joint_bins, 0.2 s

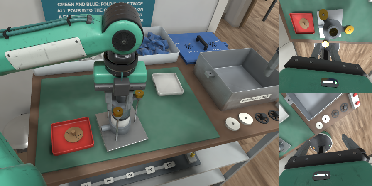R joints 107 44 -88 100 -75 101 -122, 571 -220 260, 0 0 -100, 0 -100 0, 110. L joints 88 58 -68 132 103 -105 -89, 406 241 197, 0 -1 -100, 27 -96 1, 35. Torso joints 594. Base. Camera 77 190 591, 70 1 -72, 13 -98 12

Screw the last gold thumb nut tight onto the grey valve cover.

128 128 128 128 128 128 128 255 156 130 120 127 151 127 131 126 129 128 128 128
